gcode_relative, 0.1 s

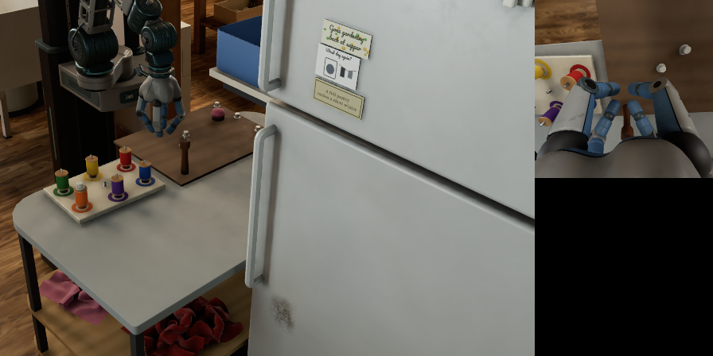R 507 -139 110, 0 0 -100, 73 68 0, 26, tips 0 -22 157, 22 0 157, 0 23 157, -23 0 158. Camera 1808 -1103 988, -57 62 -54, 70 71 7

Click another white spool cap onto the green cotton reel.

G91 G1 X-5.4 Y22.4 Z-2.3 A0.0 B0.0 C0.0 S26.4
